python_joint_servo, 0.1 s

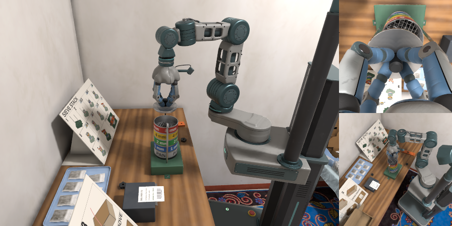R joints 25 -59 -10 109 4 81 -30, 444 81 1102, 1 -1 -100, 50 87 0, 15, tips 0 -16 156, 17 0 156, 0 18 156, -17 0 156. Torso joints 591. Base. Camera 264 956 1529, 16 -87 -47, -98 -19 2
arm.servo_j([0.430, -1.029, -0.182, 1.908, 0.064, 1.412, -0.516])
arm.gripper.move(0.015)
arm.move_thumb(0.000, -0.016, 0.156)
arm.move_index(0.017, 0.000, 0.156)
arm.move_middle(0.000, 0.018, 0.156)
arm.move_ring(-0.017, 0.000, 0.156)
torso.move(0.591)
base.move(0.000, 0.000, 0.000)

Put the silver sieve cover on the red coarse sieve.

arm.servo_j([0.422, -1.044, -0.171, 2.018, 0.005, 1.292, -0.436])
arm.gripper.move(0.000)
arm.move_thumb(0.000, 0.004, 0.144)
arm.move_index(-0.017, 0.000, 0.131)
arm.move_middle(0.000, -0.017, 0.132)
arm.move_ring(0.016, 0.000, 0.132)
